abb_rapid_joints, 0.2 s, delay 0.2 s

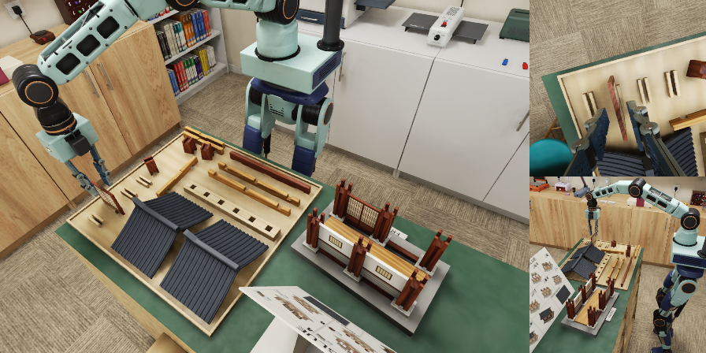R joints 4 63 -15 52 14 67 73, 687 -118 108, 0 0 -100, -100 -1 0, 30. Torso joints 433. Base. Camera 879 580 691, -54 -43 -72, -57 82 -6
MoveAbsJ [3.9,62.7,-14.9,51.5,14.3,67.4,73.2], vmax, fine, tool0;
g_MoveTo 30.0;
Set_torso [433.0];
Set_base [0.0,0.0,0.0];

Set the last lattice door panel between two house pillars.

MoveAbsJ [4.0,65.1,-14.5,52.1,14.7,64.4,73.0], vmax, fine, tool0;
Set_base [0.0,0.2,0.0];
